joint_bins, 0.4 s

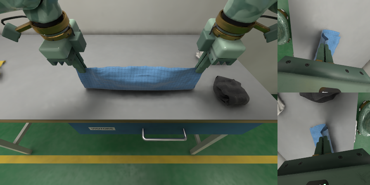R joints 125 46 -81 113 -126 121 116, 556 -193 260, 20 2 -98, -98 1 -20, 2. L joints 131 44 -88 112 135 -115 16, 557 180 259, 20 0 -98, 98 -1 20, 2. Torso joints 99. Base. Head 0 50. Camera 267 0 485, 64 0 -77, 0 -100 0

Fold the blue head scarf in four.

114 138 131 157 122 121 150 13 119 139 126 159 111 139 142 0 128 128 128 128 128 128
